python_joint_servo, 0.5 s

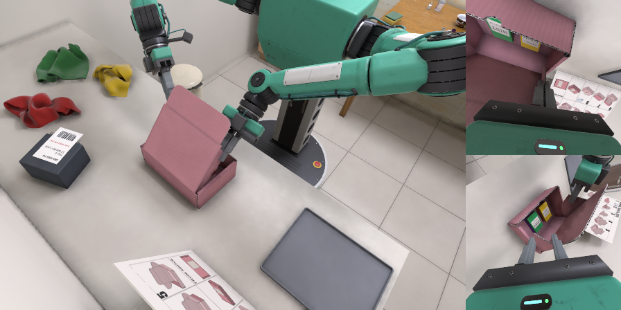R joints 112 53 -107 112 -70 41 77, 602 -129 172, 32 65 -69, 28 64 72, 34. L joints 122 26 -126 118 -132 64 117, 643 92 130, 80 -1 -60, -8 99 -11, 2. Torso joints 530. Base. Camera 1008 375 737, -51 -34 -79, -63 78 6
right.servo_j([1.948, 0.926, -1.859, 1.948, -1.217, 0.708, 1.338])
right.gripper.move(0.034)
left.servo_j([2.132, 0.445, -2.196, 2.059, -2.309, 1.109, 2.041])
left.gripper.move(0.002)
torso.move(0.530)
base.move(0.000, 0.000, 0.000)

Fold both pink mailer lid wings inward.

right.servo_j([1.411, 0.946, -1.420, 1.655, -0.233, 0.887, 0.826])
left.servo_j([2.130, 0.442, -2.197, 2.051, -2.299, 1.104, 2.032])
left.gripper.move(0.000)
